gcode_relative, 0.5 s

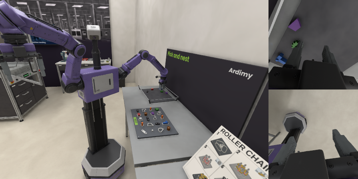R 349 -472 1369, 0 0 -100, 0 -100 0, 94. L 271 705 956, 0 -1 -100, -10 -99 1, 51. Base. Camera 996 -501 1515, -65 65 -39, 70 71 1

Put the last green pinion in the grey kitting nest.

T1 G91 G1 X0.0 Y0.3 Z0.1
T2 G91 G1 X-13.9 Y26.2 Z-7.9 A-0.2 B-0.3 C-0.1 S51.0
